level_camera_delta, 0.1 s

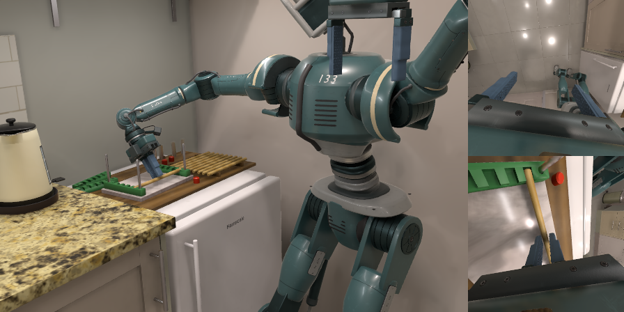R -270 477 1527, 46 83 -31, 69 -56 -47, 15. L 191 81 741, 0 100 0, -56 0 83, 110. Base. Camera 535, -1 27 96, 100 4 0

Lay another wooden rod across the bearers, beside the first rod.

R499466508500500501500 L500500500 B500500500
